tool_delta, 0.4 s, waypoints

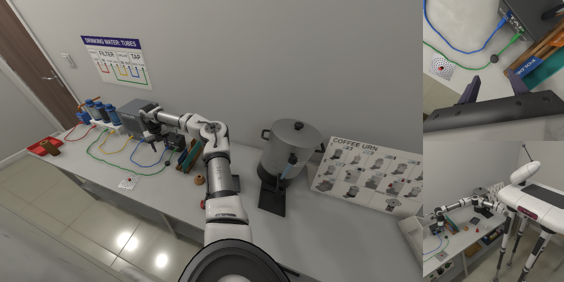R -281 558 558, 0 100 1, 82 -1 57, 60. Base. Camera 715, 0 68 74, 100 0 0

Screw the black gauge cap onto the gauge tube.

R500503637500501492500 B500500500
